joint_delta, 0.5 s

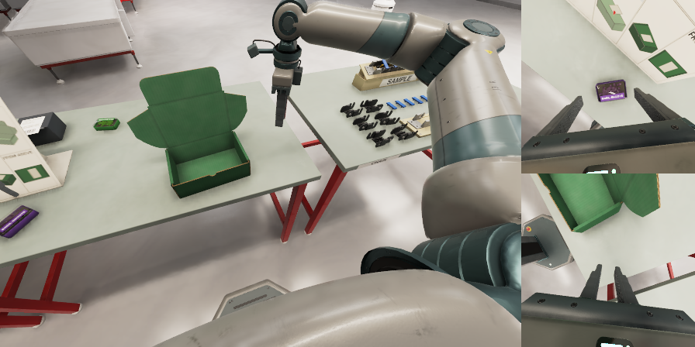R joints 99 45 -89 104 98 -95 0, 595 -246 176, 0 0 -100, 86 -52 -1, 30. L joints 89 71 -89 81 89 -90 62, 579 613 83, 0 0 -100, 79 -61 0, 122. Torso joints 653. Base. Camera 126 -22 551, 58 -20 -79, -32 -95 0

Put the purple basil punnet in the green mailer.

L435494493508490573524484 B500500500
